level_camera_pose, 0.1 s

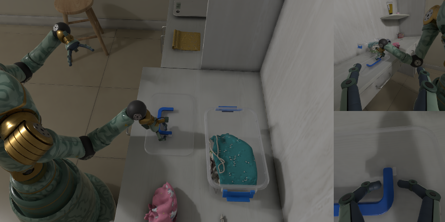R -12 906 580, 57 82 -2, -7 2 -100, 22, tips 0 -16 84, 0 16 84. L -332 737 819, 58 8 -81, -80 23 -55, 83, tips 0 50 96, 0 -49 97. Camera 915, -1 80 60, 100 1 0
R497726395557582498493502400022t500500500i500500500 L417684455558508419420523445083t500500500i500500500

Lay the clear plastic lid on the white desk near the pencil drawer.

R497726395557582498493502400029t500495500i500506501
